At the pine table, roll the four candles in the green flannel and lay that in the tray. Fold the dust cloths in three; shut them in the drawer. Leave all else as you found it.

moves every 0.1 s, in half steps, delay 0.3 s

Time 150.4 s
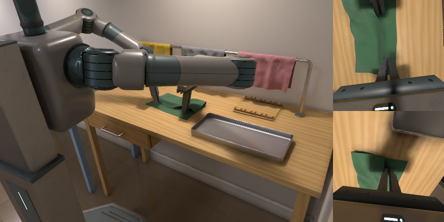C529 R516650527486598510440500420007e557570442 L480649553514598489440500420008e399538575

hold
hold
R498498500 L500498502
R500496502 L502498506
R502498506 L506498510
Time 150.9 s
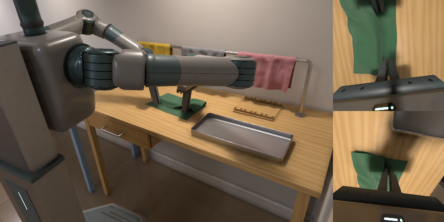C529 R516650527486598510440500420007e557570442 L480650553514598489439500420008e399539575

R504498508 L509498514
R504498508 L511498517
R504498508 L513498517
R504496510 L513496519
R504498510 L513496517
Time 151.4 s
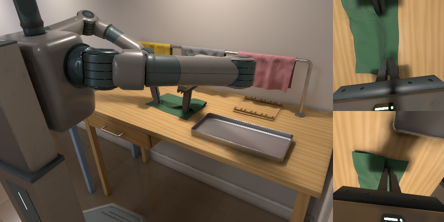C529 R517650527486598510440500420007e557570442 L481650555514598489439500420008e400540575

R504498510 L511498519
R504498508 L511498517
R506498508 L513498519
R506498508 L513498517
R504498508 L511498516
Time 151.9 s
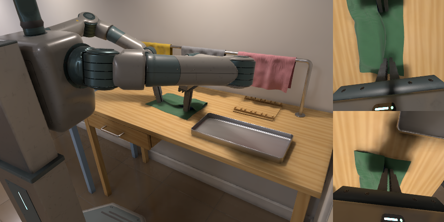C529 R518650530486598510440500420007e557570444 L484650559513598489439500420007e401542575

R502496506 L507498512
R500496504
hold
hold
hold
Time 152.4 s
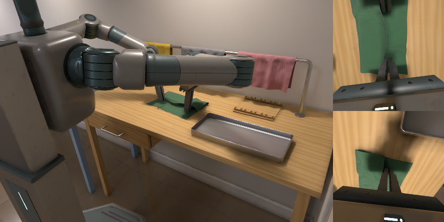C529 R520650531486598510440500420007e556570445 L487650562514598489439500420007e402545575

R496504498 L498504500
R496508496 L498510498
R496510496
L496506498
R496500496 L494502496
R494500494 L492502492
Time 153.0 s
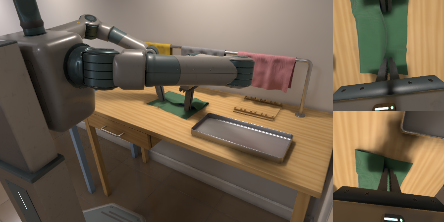C529 R520651531486598510440500420007e556570445 L487651562514598489439500420007e402545575

R489500488 L487502489
R487500485 L483502483
R483500481 L477502477e498488500
R481500479 L475502473e498488500
R479500475 L472502469
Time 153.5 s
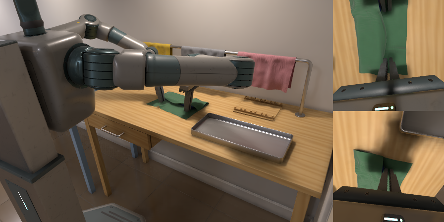C529 R519651530486598510440500420007e556571444 L486651561514598490439500420007e402545575

R477500473 L470502467
R477500471 L468502465
R477500471e503496486 L468502465
R477500471 L468502465
R477500471 L468502465
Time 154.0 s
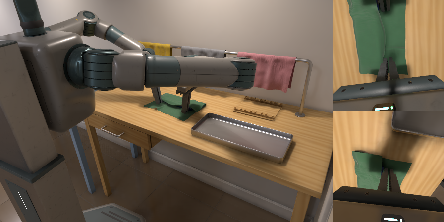C529 R516651526486598511440500420007e557571442 L482651556514598490440501420007e400541575

R477500473 L468502465
R477500473 L470502467
R479500475 L472502469
R479500477 L473502471
R481500481 L475502473
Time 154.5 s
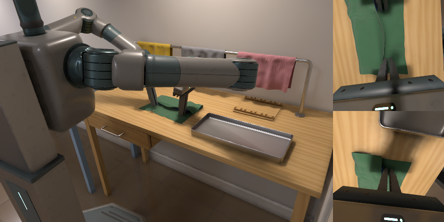C529 R511651521486598510440500420007e557570439 L476651550514598490439501420007e399538576

R485500483 L479502477
R487500487 L485502483
R492500490 L487502489
R494500494 L492502492
hold
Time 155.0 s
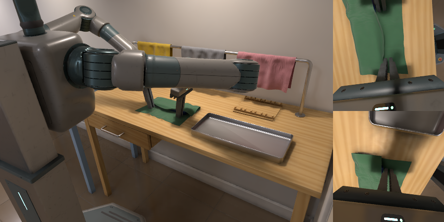C529 R508651517486598510440500420007e558571436 L472651545514598490439500420007e398535576

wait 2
R496490496
R496478496
R498460500
R502448506
R511450519
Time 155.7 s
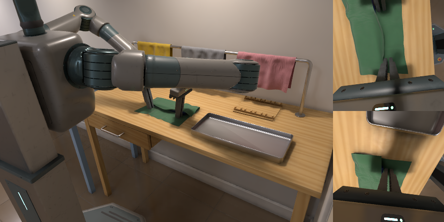C529 R507651516486598510440500420007e558571436 L471651544514598490439500420007e398535576

R520462533
R526476547
R530488551
R533496552e496496534
R534500550e494494538
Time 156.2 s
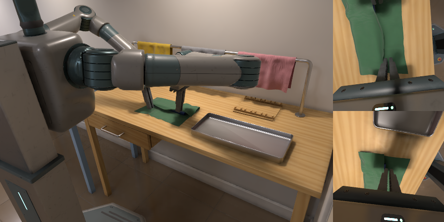C529 R509643518486598510440500420007e558567437 L471651544514598490439500420007e398535576

R534506550
R530512547
R524520537
R515522523
R507516512
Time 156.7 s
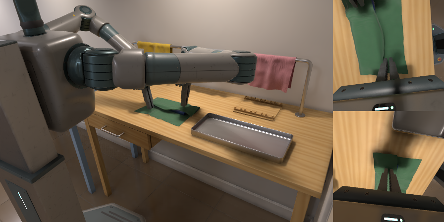C529 R516642529486598510440499420007e557566444 L471651544514598490439500420007e398535576

hold
hold
hold
R496498496
R494498492
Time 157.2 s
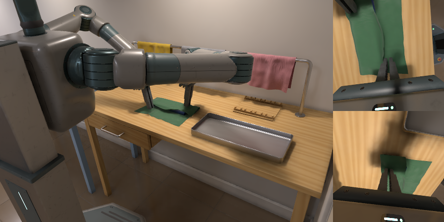C529 R520646534486598510440499420007e556568447 L471651544514598490439500420007e398535576

R491498486
R489498483
R487498481
R485498479
R485498479
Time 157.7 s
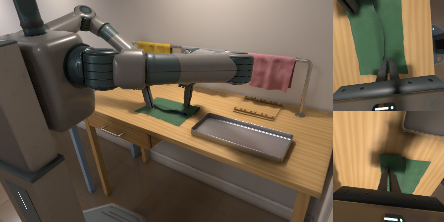C529 R519646533486598510440500420007e556568447 L471651544514598490439500420007e398535576

R487498479
R489498483
R491498486
hold
hold
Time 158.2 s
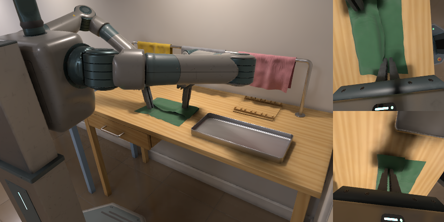C529 R517646529486598510440500420007e557568444 L471651544514598490439500420007e398535576

hold
hold
L492492492
L489480488
L492460490
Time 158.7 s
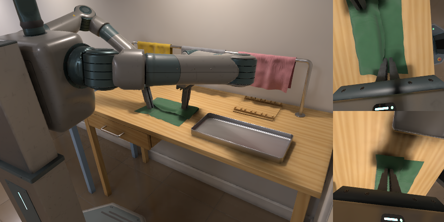C529 R516646527486598510440500420007e557568442 L471651544514598490439500420007e398535576

L498446500
L513448517
L528462533e498496500
L538480546e508514500
L544494550e512526499
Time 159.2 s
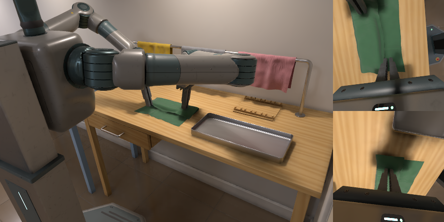C529 R516646527486598510440500420007e557568442 L471645543514598490440500420008e396531576

L544504550e516536499
L542512548e520540497
L532520539
L521522527
L511516514
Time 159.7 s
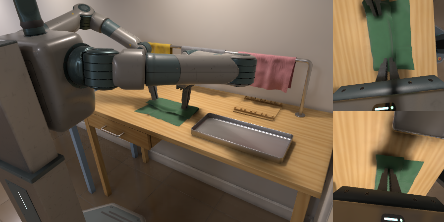C529 R516646527486598510440500420007e557568442 L479642552513598489439499420008e397533575

hold
hold
hold
L498500498
R496498498 L496500498
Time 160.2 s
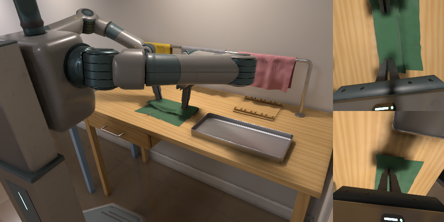C529 R516646527486598510440500420007e557568442 L483646557513598489439500420008e400538575

R494498496 L494500496
R492498492 L492500492
R489498488 L487500487
R487498487 L483500483
R487498485 L481500481
R485498483 L481500481
R485498483 L481500481
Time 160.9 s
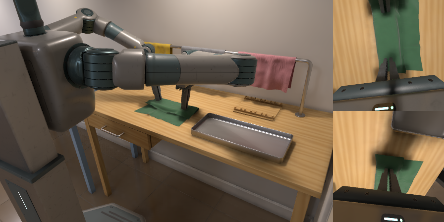C529 R515646526486598510440500420007e557568442 L482646556514598489439500420007e400538575

R485498483 L481500481
R485498483 L481500481
R485498483 L481500481
R485498483 L481500481
R485498483 L481500481
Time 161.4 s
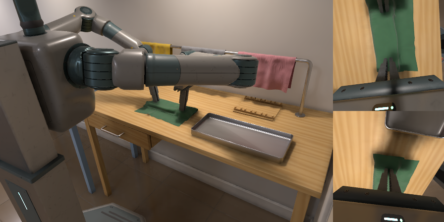C529 R513646523486598510440500420007e557568440 L479646552514598490439500420008e398536575

R487500485 L483500483
R489500488 L487500487
R494500492 L490500490
L494502496
L496502498
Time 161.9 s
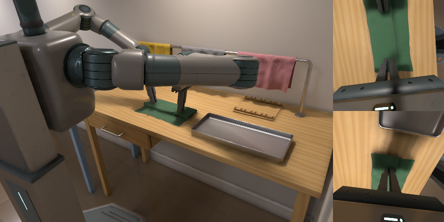C529 R510646520486598510440500420007e558568438 L476646549514598489440500420007e397534576

hold
hold
R498486504 L498488500
R498474506 L500476502
R498472508 L500474504
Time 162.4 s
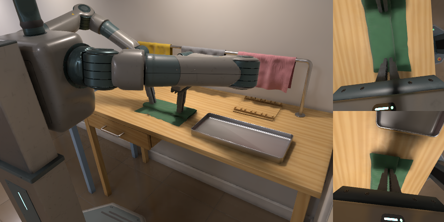C529 R510646519486598510440500420007e558568437 L475646548514598489440500420007e397533576

R498482504
hold
hold
hold
R503498512500500500540 L506498506500500500540
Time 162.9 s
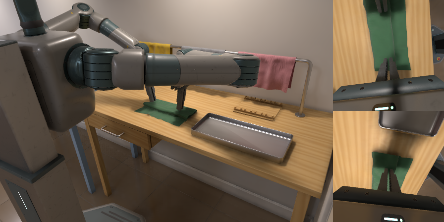C529 R510642520486598510440500420007e558567438 L475643548514598489440500420008e396531576

R507496524500500500540 L513496511500500500540
R507496524500500500540 L513498511500500500540
R503498514500500500540 L506500508500500500540
R500502504500500500540 L500504502500500498540
R498506500500500500533 L498506500500500498528
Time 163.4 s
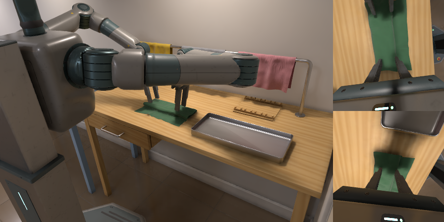C529 R511642522486598510440500420047e558567439 L477642549514598489440500420061e397532576

R498516498e500502502 L496516498
R498524498 L496524500
R498530500 L498530500e512520497
R498530500 L498530500
R496524500 L498524498
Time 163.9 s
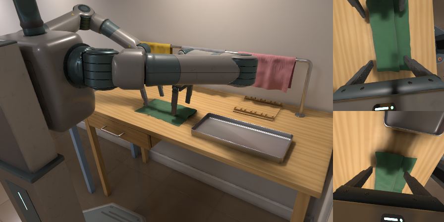C529 R511644523485598510440499420116e557568441 L478644550514598489439500420116e397533576

R498516498 L496516498
hold
L498502500
hold
hold
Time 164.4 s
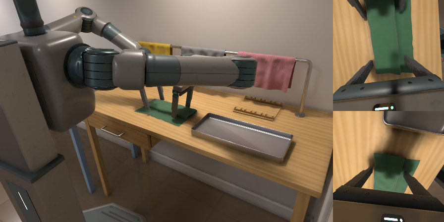C529 R511649523485598510440499420116e557569441 L478650550514598489439500420116e399537575

L498498498
hold
R500498504500502498496 L500498502500500500496
R504498510 L504498508
R507498514500500500496 L504498510500500500496
R504498510500500500496
R500498504502500500496 L500498502500500500496
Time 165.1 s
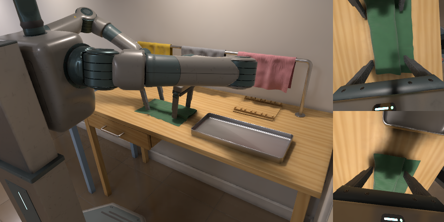C529 R512650524486598510440499420112e557570441 L478650550514598489439500420112e399537575

R498498500502500500496
R498498498500500500496 L498498498502500500496
R498500498500500500496 L498500500
R498502500500500500496 L498502500500500500496
R498502500500500498496 L496502500
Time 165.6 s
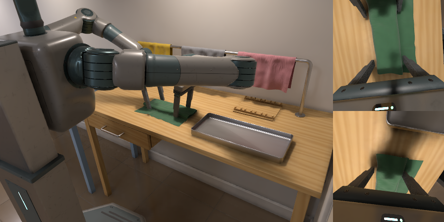C529 R513650525486598510440500420102e557570442 L479650551514598489439500420100e399538575

R498502500500500498496 L496502498500500500496
R498500498500500500496
R498500498500500500496 L498500498500500500496
R498500498500500500496
R498498500500500500496 L498500500500500500496
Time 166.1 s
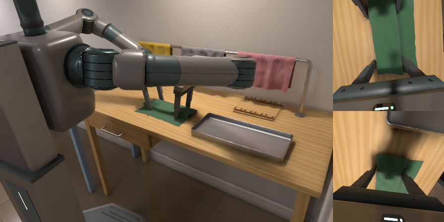C529 R513650525486599510440500420092e557570442 L479651551514598489439500420092e399538575

R496498500500500500496
R496498500500500500496 L498498500500500498496
hold
R498498498500500500496 L498498498500500498496
hold
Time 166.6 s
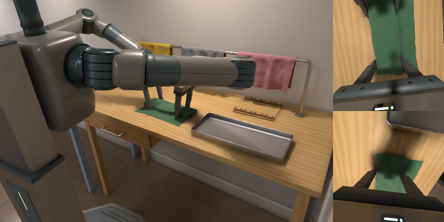C529 R513651525486598510440499420083e557570442 L479651551513599489439500420081e399538575

R498498498500500500496 L496498498500500500496
hold
R498498500500500498496 L496498500500500500496
L498498500
R498496500500500500496 L498498500500500500496
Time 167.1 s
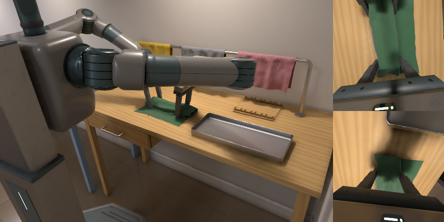C529 R513651525486598510440499420075e557570442 L479651551514598489439500420073e399538575

hold
R498498498500500500496 L498498498500500500496
R498498498
R498498498500500500496 L498498498500500500496
hold
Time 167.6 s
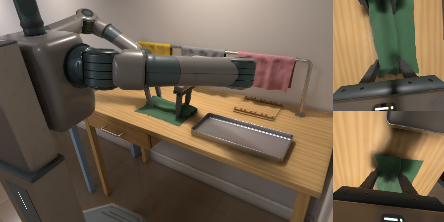C529 R513650525486598510440499420063e557570442 L479651551514598489439500420062e399538575

R498498500500500500496 L496498498500500500496
hold
R496498500500500500496 L496498500500500500496
L498498500
R498498498500500500496 L498498500500500500496
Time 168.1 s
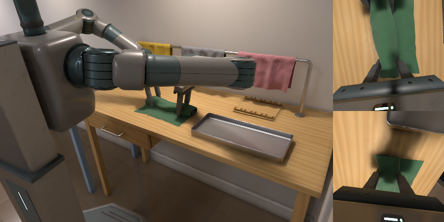C529 R513651525486598510440499420055e557570442 L479651551514598489439500420054e399538575

R498498498
R498498498500500498496 L498498498502500500496
hold
R498496500500500500497 L498498498500500500497
hold
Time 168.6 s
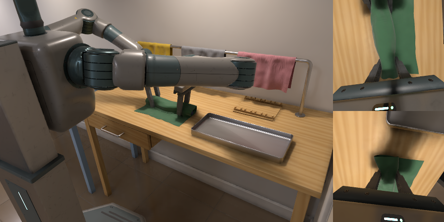C529 R513651525486598510440499420044e557570442 L479651551514598489439500420044e399538575

R498496500500498500497
hold
L498498500
hold
hold
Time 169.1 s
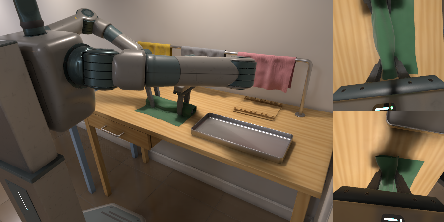C529 R513650525486599510440499420043e557570442 L479651551513598489439499420042e399538575

hold
hold
hold
hold
hold
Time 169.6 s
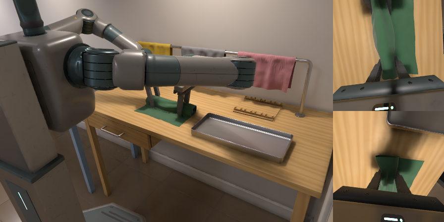C529 R513650525486599510440499420043e557570442 L479651551513598489439499420042e399539575

hold
hold
hold
hold
hold
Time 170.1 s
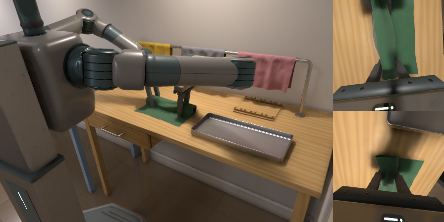C529 R513650525486599510440499420043e557570442 L479651551513598489439499420042e399539575

R500500502 L500498502
R502498508 L502498506
R507498512 L507498512
R509498516 L509498514
R511498517 L511498516
R511498517 L511498516
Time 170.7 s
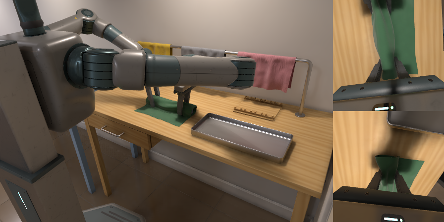C529 R513650526486599510440499420043e557570442 L479651552513598489439499420042e399539575

R511498517502500500500 L513498517
R509498514 L511498516
R506498510
R502498506 L502498506
L500498502
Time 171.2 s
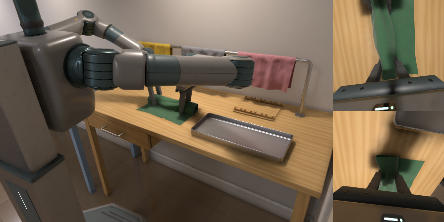C529 R515650529486599510440499420043e556570445 L481651555513598489439499420042e400541575

hold
hold
R498498500500500500505 L498498500502500498505
R498500500
L498500500
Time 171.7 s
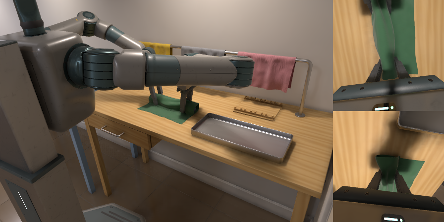C529 R517650531486598510440500420043e556571445 L482651556513598489439499420042e400541575

L498500498500498500500
hold
hold
hold
hold
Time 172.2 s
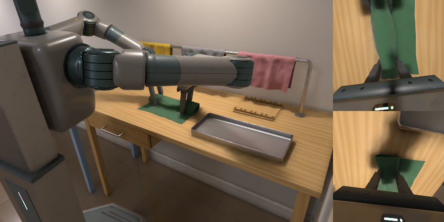C529 R517651531486598510440500420048e556571445 L483651557514598490440500420047e400541575

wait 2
R498498498500500498496 L498498498500500500496
hold
L498498500500500500496
R498498500500500500500
hold
R496498500500500500496
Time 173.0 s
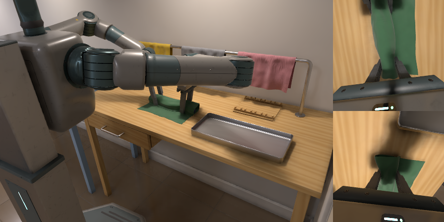C529 R517651531486599510440500420048e556571445 L483651556514598490440500420044e400541575

hold
hold
hold
hold
hold
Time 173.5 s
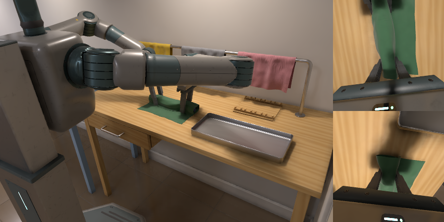C529 R517651531486599510440500420044e556571445 L483651557514599490440500420044e400541575

hold
hold
hold
hold
hold
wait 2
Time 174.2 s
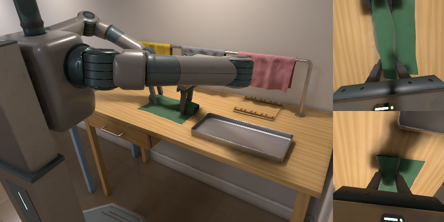C529 R517651531486599510440500420044e556571445 L483651557514599490440500420044e400541575

R498496500 L498496500
R498492500 L498492500
R500486502 L500486502
R502482504 L502482504
R504476508 L504476508
R507474512 L507474512
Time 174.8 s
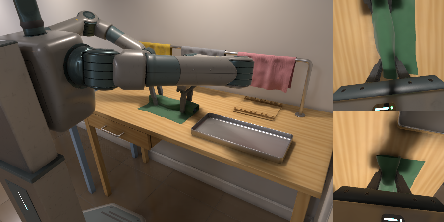C529 R517651531486599510440500420044e556571445 L483651557514599490440500420043e400541575

R509472514 L509472514
R509472516 L509472514
R509476514 L509478512
R504482510 L504484510
hold
